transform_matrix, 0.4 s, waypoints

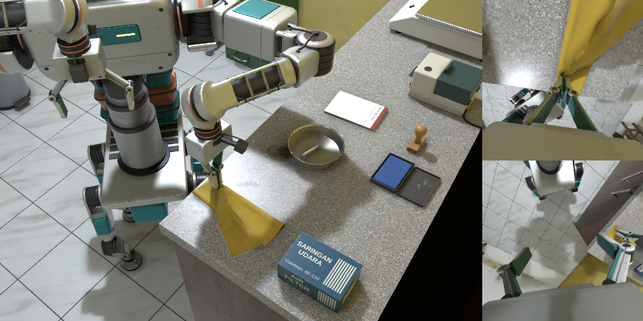R 419 7 225, 0 0 -100, 0 100 0, 144. L 514 259 33, -1 1 -100, 67 -74 -1, 2. Camera 1320 269 993, -67 5 -74, 13 99 -5
right matrix: -1.000 0.000 -0.001 0.419 0.000 1.000 0.001 0.007 0.001 0.001 -1.000 0.225; gripper: 0.144
left matrix: 0.744 0.668 -0.009 0.514 0.668 -0.744 0.007 0.259 -0.002 -0.011 -1.000 0.033; gripper: 0.002

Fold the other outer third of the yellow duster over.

right matrix: -1.000 0.000 -0.001 0.419 0.000 1.000 0.000 0.007 0.001 0.000 -1.000 0.224
left matrix: 0.744 0.668 -0.001 0.514 0.668 -0.744 0.003 0.259 0.002 -0.003 -1.000 0.033; gripper: 0.028
